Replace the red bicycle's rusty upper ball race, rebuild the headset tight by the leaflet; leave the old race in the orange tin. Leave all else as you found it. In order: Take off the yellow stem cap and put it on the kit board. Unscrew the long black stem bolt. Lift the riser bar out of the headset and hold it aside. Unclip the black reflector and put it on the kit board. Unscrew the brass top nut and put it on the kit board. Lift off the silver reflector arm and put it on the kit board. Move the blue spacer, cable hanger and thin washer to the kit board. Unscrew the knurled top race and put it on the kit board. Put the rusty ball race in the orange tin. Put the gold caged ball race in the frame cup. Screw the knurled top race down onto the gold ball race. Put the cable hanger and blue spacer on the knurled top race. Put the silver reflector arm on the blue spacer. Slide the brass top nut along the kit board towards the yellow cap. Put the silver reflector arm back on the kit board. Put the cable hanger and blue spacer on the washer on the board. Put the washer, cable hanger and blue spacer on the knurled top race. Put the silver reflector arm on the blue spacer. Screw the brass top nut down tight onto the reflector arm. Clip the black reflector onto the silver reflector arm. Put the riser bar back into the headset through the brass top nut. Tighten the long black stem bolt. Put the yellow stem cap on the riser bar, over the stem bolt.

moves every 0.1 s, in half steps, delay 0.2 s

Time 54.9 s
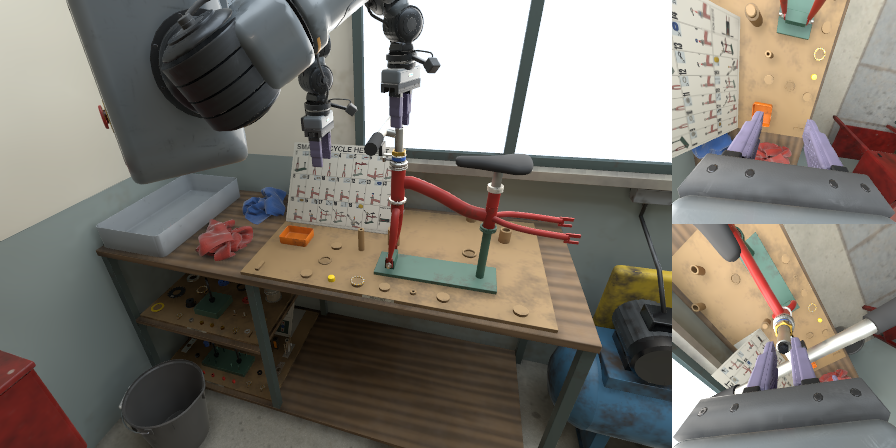C530 R536561475500600500420500440022e531473403 L485588493500600500467500406057e440486541

R500500500500606500500e502502498
R500500500502598500500e504504498
R500500500500562500500
hold
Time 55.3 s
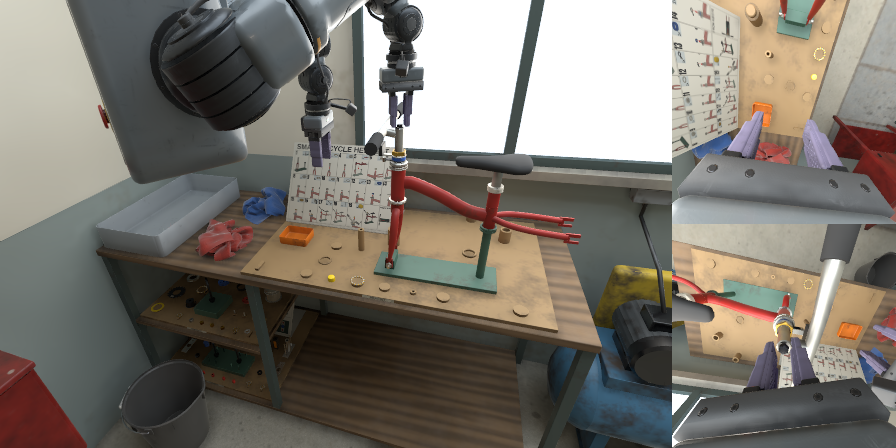C530 R536561475501600500401501515022e532473402 L485588493500600500467500406057e440486541

hold
R500500500500500500478
hold
hold
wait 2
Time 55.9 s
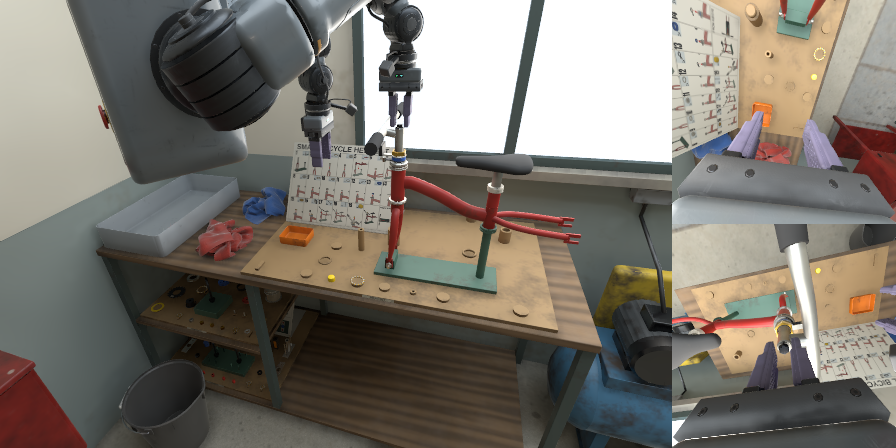C530 R536561475500600500406500533022e532474403 L485588493500600500467500406057e440486541

hold
hold
hold
R500500500500484500500
R500500500500464500500
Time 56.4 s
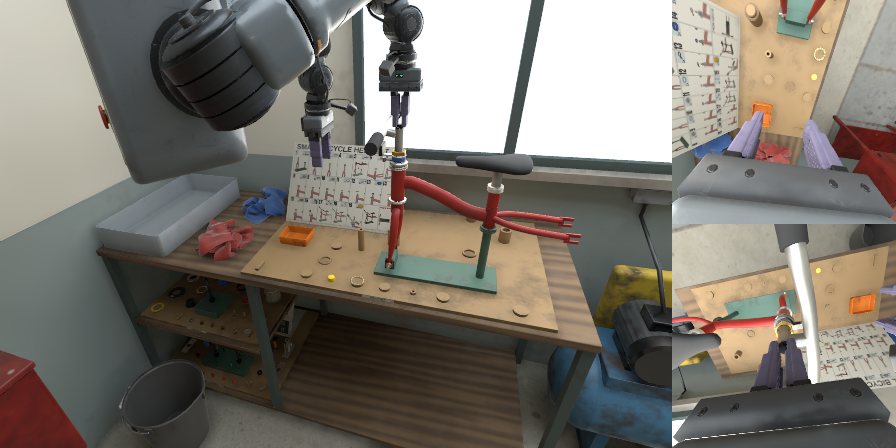C530 R536561475500600500406500533011e532474403 L485588493500600500467500406057e440486541

R500500500500436500500
R500500500500410500500e486476499
R500500500500400500500
R500500500500398500500
